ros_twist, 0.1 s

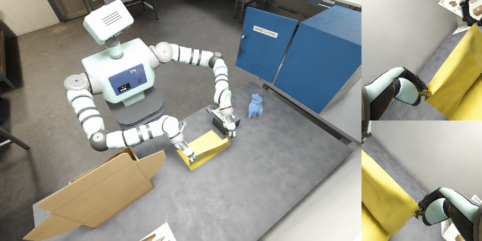R 564 57 132, 20 6 -98, 98 3 20, 0, tips 14 36 102, 18 47 104, 4 45 104. L 572 285 132, 20 -9 -98, -96 21 -21, 0, tips 12 -35 103, 17 -45 104, 4 -46 104. Base. Camera 884 -138 925, -54 28 -79, 54 84 -7

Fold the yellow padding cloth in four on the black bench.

right_twist: {linear: {x: 0.069, y: -0.005, z: 0.021}, angular: {x: 0.01, y: 0.04, z: 0.00}}
right_gripper: {position: 0.000}
right_thumb: {thumb_x: 0.000, thumb_y: 0.000, thumb_z: 0.000}
right_index: {index_x: 0.000, index_y: 0.000, index_z: 0.000}
right_middle: {middle_x: 0.000, middle_y: 0.000, middle_z: 0.000}
left_twist: {linear: {x: 0.080, y: -0.003, z: 0.013}, angular: {x: -0.05, y: 0.01, z: -0.04}}
left_gripper: {position: 0.000}
left_thumb: {thumb_x: 0.000, thumb_y: 0.000, thumb_z: 0.000}
left_index: {index_x: 0.000, index_y: 0.000, index_z: 0.000}
left_middle: {middle_x: 0.000, middle_y: 0.000, middle_z: 0.000}
cmd_vel: {linear: {x: 0.000, y: 0.000}, angular: {z: 0.00}}
